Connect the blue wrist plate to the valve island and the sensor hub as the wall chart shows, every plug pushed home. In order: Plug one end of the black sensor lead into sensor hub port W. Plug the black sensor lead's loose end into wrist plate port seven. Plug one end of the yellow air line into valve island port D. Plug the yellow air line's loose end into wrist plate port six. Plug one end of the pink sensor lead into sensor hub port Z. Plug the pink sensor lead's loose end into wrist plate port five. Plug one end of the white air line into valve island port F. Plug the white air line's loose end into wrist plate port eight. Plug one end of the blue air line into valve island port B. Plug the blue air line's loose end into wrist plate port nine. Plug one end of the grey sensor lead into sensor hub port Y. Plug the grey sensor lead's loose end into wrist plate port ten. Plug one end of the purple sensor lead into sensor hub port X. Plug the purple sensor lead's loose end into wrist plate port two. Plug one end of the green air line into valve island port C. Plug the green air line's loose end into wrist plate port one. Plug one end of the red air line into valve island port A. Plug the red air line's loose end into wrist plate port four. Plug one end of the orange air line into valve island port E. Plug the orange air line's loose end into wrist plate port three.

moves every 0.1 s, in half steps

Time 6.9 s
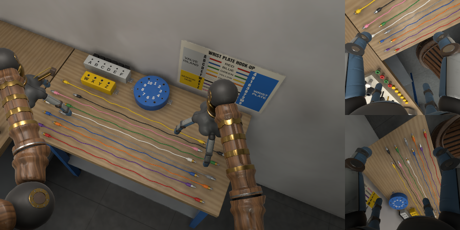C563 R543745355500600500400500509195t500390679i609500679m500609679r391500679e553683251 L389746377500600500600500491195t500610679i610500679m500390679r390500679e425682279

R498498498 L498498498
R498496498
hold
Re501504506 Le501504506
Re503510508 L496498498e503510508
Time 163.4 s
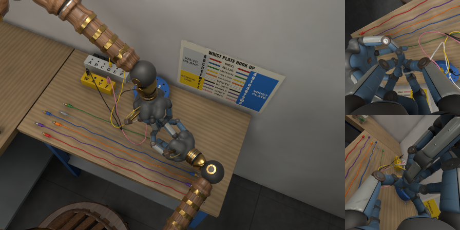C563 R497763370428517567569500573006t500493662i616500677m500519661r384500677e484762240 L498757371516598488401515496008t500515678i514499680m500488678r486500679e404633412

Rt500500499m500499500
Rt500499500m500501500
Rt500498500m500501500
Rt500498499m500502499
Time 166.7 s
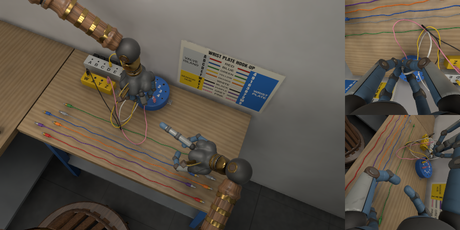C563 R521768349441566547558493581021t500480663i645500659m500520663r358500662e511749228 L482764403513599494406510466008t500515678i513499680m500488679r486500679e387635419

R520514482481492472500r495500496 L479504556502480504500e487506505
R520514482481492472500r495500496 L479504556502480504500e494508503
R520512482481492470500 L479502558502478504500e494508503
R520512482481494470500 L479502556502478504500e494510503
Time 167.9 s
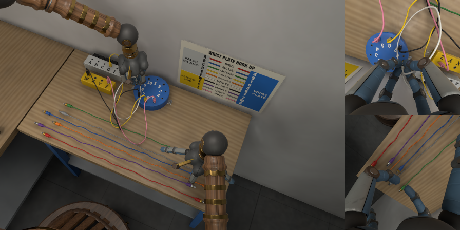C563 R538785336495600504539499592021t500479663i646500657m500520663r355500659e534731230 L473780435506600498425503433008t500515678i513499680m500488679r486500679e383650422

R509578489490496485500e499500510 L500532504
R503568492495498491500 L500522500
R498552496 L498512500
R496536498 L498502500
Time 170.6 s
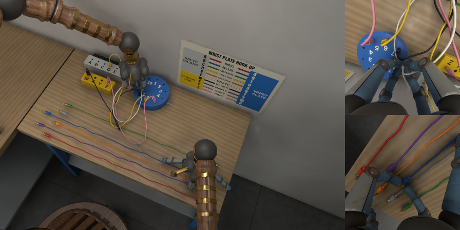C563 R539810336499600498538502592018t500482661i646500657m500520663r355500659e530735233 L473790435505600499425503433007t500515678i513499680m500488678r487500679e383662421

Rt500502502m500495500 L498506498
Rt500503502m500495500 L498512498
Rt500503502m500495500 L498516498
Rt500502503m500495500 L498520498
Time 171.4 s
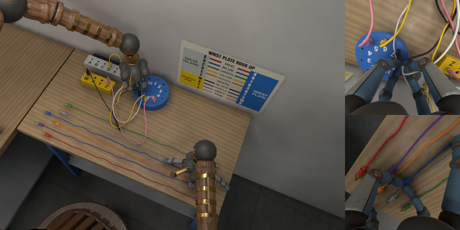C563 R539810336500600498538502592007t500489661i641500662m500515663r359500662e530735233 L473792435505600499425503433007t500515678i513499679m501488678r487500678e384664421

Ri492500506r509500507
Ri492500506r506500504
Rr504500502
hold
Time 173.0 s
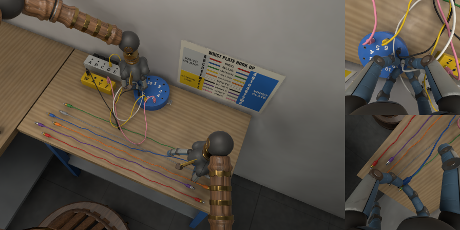C563 R538777337486599507539499592006t500488662i618500676m500514663r375500673e536728229 L473788435505600499425503434025t500522679i522500679m500478678r478500679e383661421

R494396503509502525500e546446499 L494442497502506498500t500503500i503500500m500497500r497500500
R494398503509500525500e549438498 L493438493504518496500t500509500i509500500m500491500r491500500
R493396505509500525500e545436497 L493438489505530493500t500509500i509500500m500491500r491500500
R493396505511500525500e530454502 L493440489505534493500t500506500
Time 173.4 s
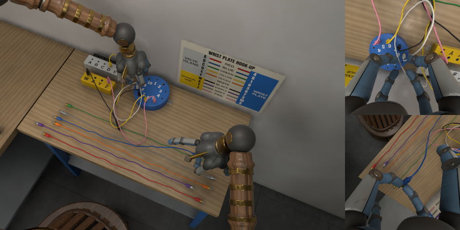C563 R536754338469594514539500592006t500488662i617500677m500514663r375500673e546715227 L472774434509600502416509447041t500531679i530500678m500470678r470500679e377650423

R491396505511498525500e517474508 L491444489505534493500
R491398505513498526500e524462503 L493446487505534493500
R491398505513496524500e529448497 L496450485505534493500t500503500i503500500m500497500r497500500
R494398503516494522500e522460503 L494458479505534493500t500508500i509500500m500491500r492500500
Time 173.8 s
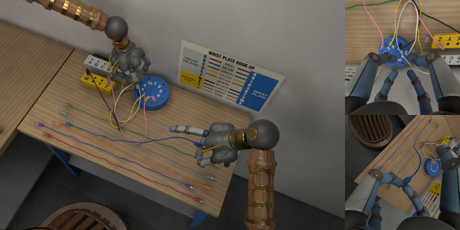C563 R534731339453585522537497593006t500488662i617500677m500514663r375500673e551706226 L472762431516599503405516472047t500534679i533500678m500467679r467500679e370642423

R493396505518492520500e513476510 L497462475505534491500t500513500i514500500m500486500r487500500
R491398505520492518500e510484515 L498474468505534491500t500514500i516500500m500485500r485500500
R491398507520490518500e510484517 L500482462507534491500r489500500
R491398507520490520500e512484522 L501490456505534493500
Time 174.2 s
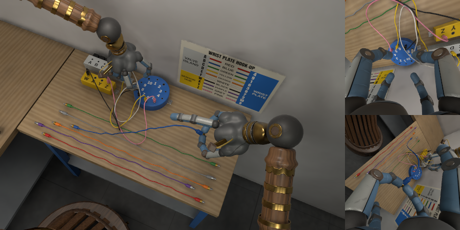C563 R533708341440574530532488594006t500488662i617500677m500514663r375500673e554701227 L473757423523597503403523499077t500549679i549500678m500452679r452500679e365638424

R491398505520490518500e510486521 L504496450505534493500
R491398505520490518500e509486525 L504502446505534491500t500501500
R491396507520490518500e511482527 L503504444505534491500
R489398507520490518500e511484529 L503504444505534493500
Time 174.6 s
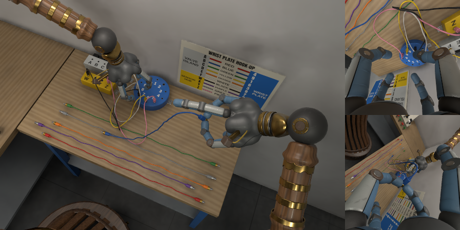C563 R532688342430563534528479594006t500488662i617500677m500514663r375500673e556697231 L474757413529596500407528523079t500550679i550500678m500451679r451500679e363638424

R489398507520490518500e510482531 L502504446507534493500
R489398507522490519500e508484533 L504504446505534491500
R491400505520490518500e508484535 L505504444505534491500
R489410505518490516500e508484535 L503504444505532493500
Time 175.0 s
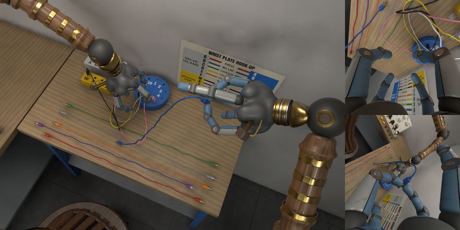C563 R530663343419546537524468592006t500488662i617500677m500514663r375500673e558693236 L476758399535594496420532551080t500550679i550500678m500451679r451500679e364639424

R491424505516492514500e506486531 L502504446505532493500
R491438505512494514500 L505504444505534491500
R494450503511496511500 L505504444507534491500
R494462503507496507500 L504504446507534491500e520504498
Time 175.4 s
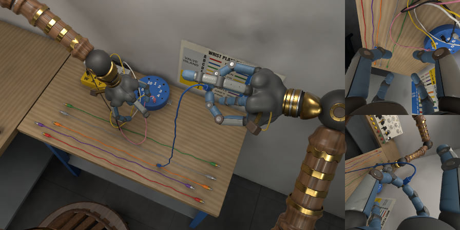C563 R529650344415536537522461589006t500488662i617500677m500514663r375500673e559690241 L478760386539592491438533571080t500550679i550500678m500451679r451500679e366641424

R494474501505498505500 L503504444505534493500e520506498
L505508438505534493500e524512499
R494496499 L508516430505534491500e532520498
L509528423505528493500
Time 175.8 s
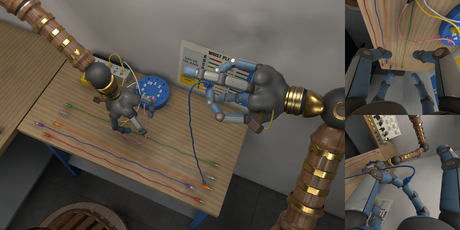C563 R529648344414534537522460589006t500488662i617500677m500514663r375500673e560690242 L480762374541590485459533585080t500550679i550500678m500451679r451500679e371643423

L512538417503522494500
L511540427502514496500
L509536445
L504526462
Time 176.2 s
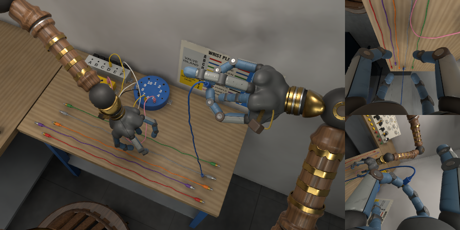C563 R529648344414534537522460589006t500488662i617500677m500514663r375500673e560690242 L483771357542589482469532590080t500550679i550500678m500451679r451500679e379656422

L501516476500500500500
L497506488
hold
hold
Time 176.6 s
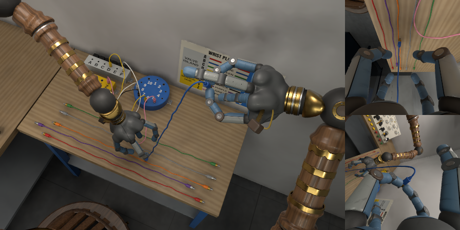C563 R528648344414534537522460589006t500488662i617500677m500514663r375500673e560690242 L484773355542589482470532590080t500550679i550500678m500451679r451500679e381659422

hold
hold
hold
R494498499
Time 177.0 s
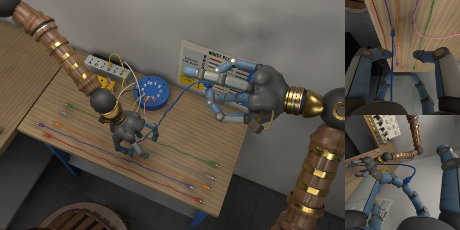C563 R529648344414534537523460589006t500488662i617500677m500514663r375500673e560690242 L484773355542589482470532590080t500550679i550500678m500451679r451500679e381659422

hold
hold
hold
hold
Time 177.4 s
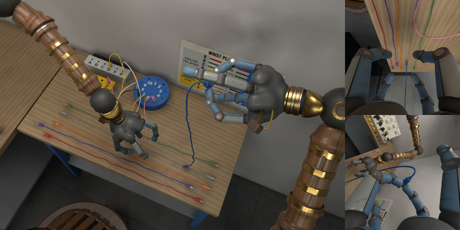C563 R528648344414534537523460589006t500488662i617500677m500514663r375500673e560690242 L484773355542589482470532590080t500550679i550500678m500451679r451500679e381659422

hold
hold
hold
hold
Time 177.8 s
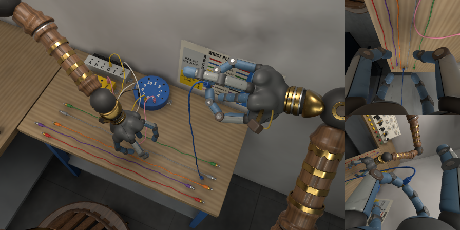C563 R528648344414534537523460589006t500488662i617500677m500514663r375500673e560690242 L484773355542589482470532590080t500550679i550500678m500451679r451500679e381659422

hold
hold
hold
hold
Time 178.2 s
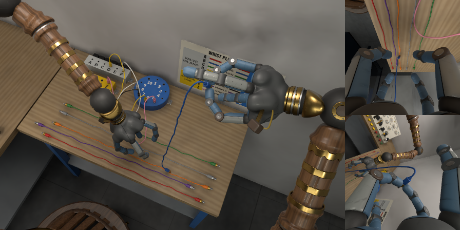C563 R528648344414534537523460589006t500488662i617500677m500514663r375500673e560690242 L484773355542589482470532590080t500550679i550500678m500451679r451500679e381659422

hold
hold
hold
hold
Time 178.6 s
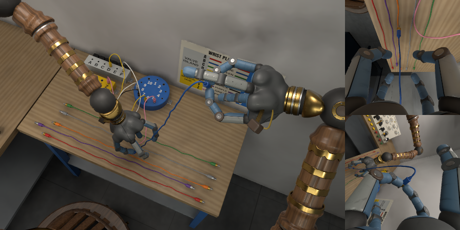C563 R528648344414534537523460589006t500488662i617500677m500514663r375500673e560690242 L484773355542589482470532590080t500550679i550500678m500451679r451500679e381659422

hold
hold
hold
hold
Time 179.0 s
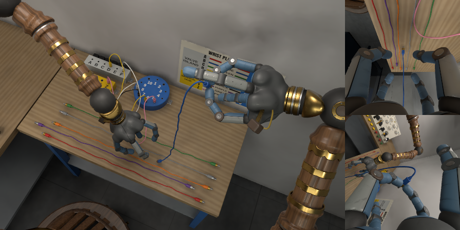C563 R528648344414534537523460589006t500488662i617500677m500514663r375500673e560690242 L484773355542589482470532590080t500550679i550500678m500451679r451500679e381659422

hold
hold
hold
hold
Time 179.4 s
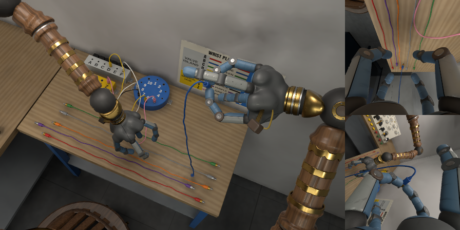C563 R528648344414534537523460589006t500488662i617500677m500514663r374500673e560690242 L484773355542589482470532590080t500550679i550500678m500451679r451500679e381659422

hold
hold
hold
hold
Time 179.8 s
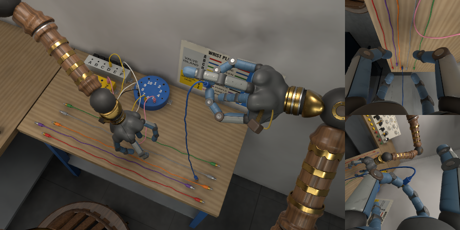C563 R528648344414534537523460589006t500488662i617500677m500514663r374500673e560690242 L484773355542589482470532590080t500550679i550500678m500451679r451500679e381659422

hold
hold
hold
hold
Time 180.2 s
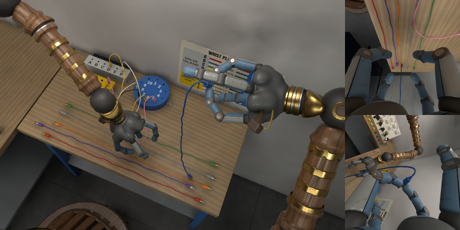C563 R528648344414534537523460589006t500488662i617500677m500514663r374500673e560690242 L484773355542589482470532590080t500550679i550500678m500451679r451500679e381659422

hold
hold
hold
hold
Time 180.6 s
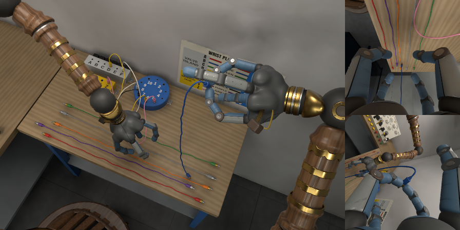C563 R528648344414534537523460589006t500488662i617500677m500514663r374500673e560690242 L484773355542589482470532590080t500550679i550500678m500451679r451500679e381659422

hold
hold
hold
hold
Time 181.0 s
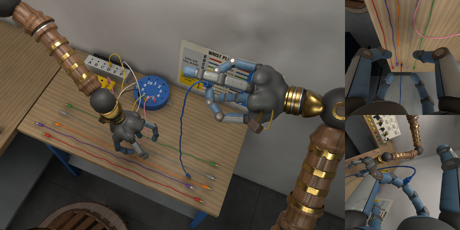C563 R528648344414534537523460589006t500488662i617500677m500514663r374500673e560690242 L484773355542589482470532590080t500550679i550500678m500451679r451500679e381659422

hold
hold
hold
hold
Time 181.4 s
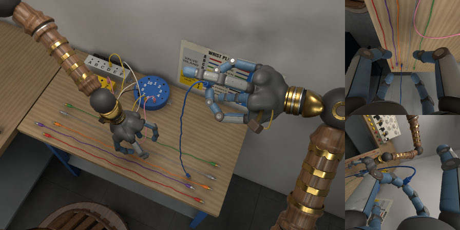C563 R528648344414534537523460589006t500488662i617500677m500514663r374500673e560690242 L484773355542589482470532590080t500550679i550500678m500451679r451500679e381659422

L518512488500500498500t500498500i499500500m500501500r501500500
L539528474500502496500t500493500i494500500m500507500r507500500
L558540467503502494500t500488500i489500500m500511500r512500500e561552477
L569546460503500494500t500488500i489500500m500511500r512500500e570558470
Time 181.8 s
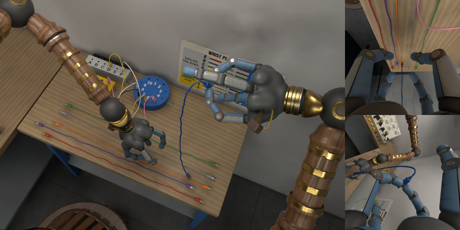C563 R528648344414534537522460589006t500488662i617500677m500514663r374500673e560690242 L494780349544588482472532590062t500540679i543500679m500459679r459500679e389667419

L574548456503500494500t500489500i489500500m500512500r512500500
L574548456503500492500t500495500i494500500m500505500r505500500
L574546456503500492500t500497500i495500500m500505500r504500500
L575542459503500492500i499500500m500501500
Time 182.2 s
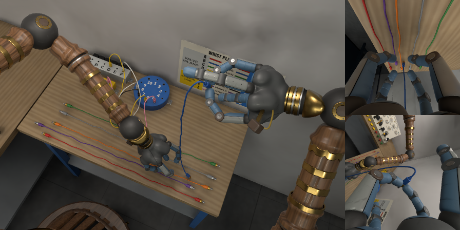C563 R528648344414534537522460589006t500488662i617500677m500514663r374500673e560690242 L512791340547587484473532591046t500533679i534500679m500467679r467500679e404680410

L581534459t500495498i494500497m500507497r508500497e575538446
L583526463t500498500i498500500m500502500r502500500e579520445
L564520473t500496501i494500501m500503501r504500501
L538516482t500497501i492500501m500502501r502500501
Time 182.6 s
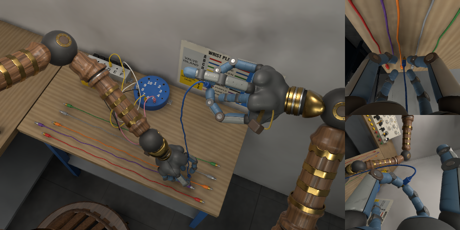C563 R529648344414534537523460589006t500488662i617500677m500514663r374500673e560690243 L528797333548586484474531591039t500529679i530500679m500470679r471500679e419686400

L519512492t500495500i496500500m500504500r505500500
L506508499500500498500t500496500i496500500m500505500r505500500
L500504500t500498499i498500499m500502499r503500499
Lt500493496i489500495m500510495r510500495
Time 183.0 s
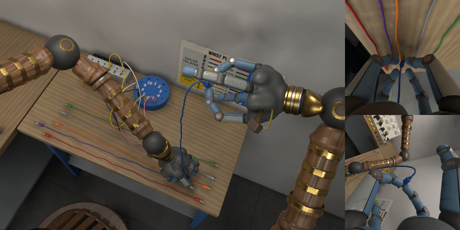C563 R528648344414534537522460589006t500488662i617500677m500514663r374500673e560690243 L530799332548586484474532591029t500524678i524500678m500475678r476500678e421688397

Lt500498499i498500499m500502499r502500499
Lt500496499i494500498m500506498r507500498
Lt500503502i504500503m500496503r497500503
Lt500499501i500500502m500500502r501500502
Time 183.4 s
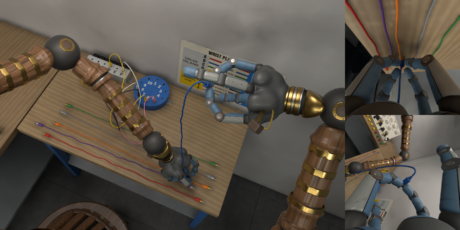C563 R528648344414534537523460589006t500488662i617500677m500514663r374500673e560690243 L530799332548586484474532591024t500521678i521500677m500478677r480500678e421689397

Lt500498502i500500502m500500502r501500502
Li497500501m500503501r504500501
Lt500496500i496500500m500504500r505500500
Lt500495500i495500500m500505500r506500500
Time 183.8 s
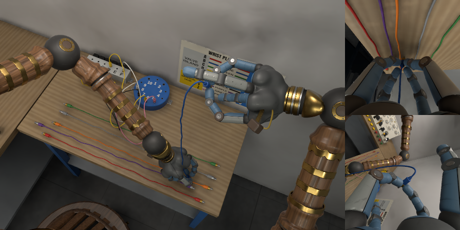C563 R528648344414534537522460589006t500488662i617500677m500514663r374500673e560690243 L530799332548586484474532591019t500518679i519500679m500480679r483500679e421689397

Lt500495500i495500500m500505500r506500500
Lt500495500i495500500m500505500r506500500
Lt500499500i500500499m500506500r501500499
Lt500498499i497500499m500502499r504500498
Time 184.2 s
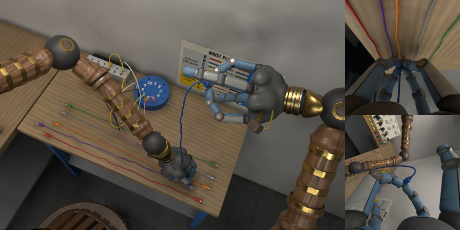C563 R528648344414534537522460589006t500488662i617500677m500514663r374500673e560690243 L530799332548586484474532591010t500514680i516500680m500485680r486500681e421688397

Lt500493496i488500494m500509494r513501493
Lt500487492i480500489m500516489r521500488
Lt500484490i476500485m500522486r525500484
hold
